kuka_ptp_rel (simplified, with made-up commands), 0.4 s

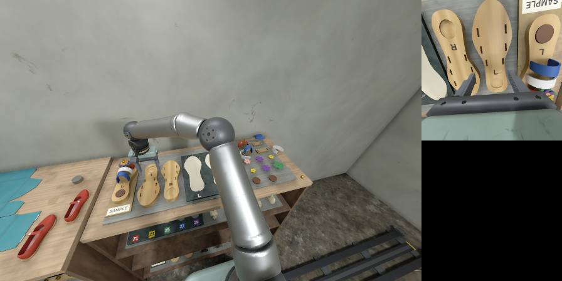R joints -2 45 51 80 -35 72 -123, 544 312 94, -1 0 -100, 3 100 0, 74. Torso joints 463. Base. Camera 17 129 623, 77 -19 -60, -24 -97 0

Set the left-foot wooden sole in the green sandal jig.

PTP_REL {A1 -0.78, A2 1.74, A3 -0.81, A4 0.53, A5 -1.23, A6 -1.72, A7 -0.44}
